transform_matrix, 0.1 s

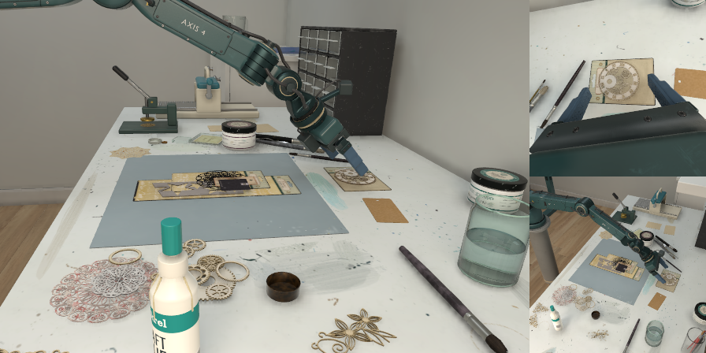R 791 23 42, 68 12 -72, 17 -98 0, 100. Camera 459 -712 296, 20 91 -35, 98 -20 4
matrix: 0.713 0.174 0.679 0.791 0.129 -0.985 0.118 0.023 0.689 0.003 -0.725 0.042; gripper: 0.100

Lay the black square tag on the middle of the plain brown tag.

matrix: 0.693 0.328 0.642 0.764 0.238 -0.945 0.226 0.019 0.681 -0.004 -0.732 0.050; gripper: 0.068
